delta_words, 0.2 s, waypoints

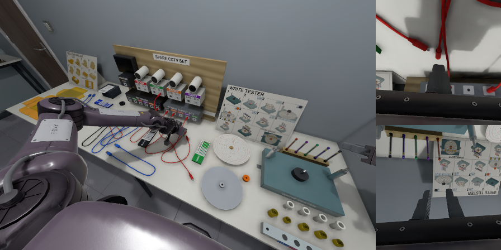R 532 344 229, 12 61 78, -99 0 16, 26. L -33 604 533, 35 76 54, -84 0 55, 0. Base. Head 24 46. Camera 659, 0 72 69, 100 0 0

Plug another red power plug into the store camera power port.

R right 0 L right 3 down 8 away 4 tipaway 0 B500500500
